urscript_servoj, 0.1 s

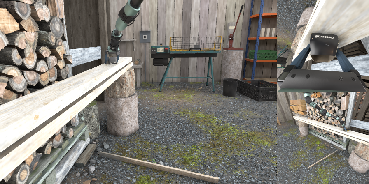R joints 36 53 62 35 -38 -36 -13, 444 -549 764, 31 -53 -79, 87 50 1, 80. Torso joints 613. Camera 61 987 919, 11 -96 -25, -99 -11 -2
servoj([0.6347, 0.9170, 1.0798, 0.6070, -0.6658, -0.6324, -0.2273])
rq_move(0)
set_torso([0.613])

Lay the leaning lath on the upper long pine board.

servoj([0.6090, 0.9092, 1.0867, 0.6579, -0.6445, -0.6604, -0.2470])
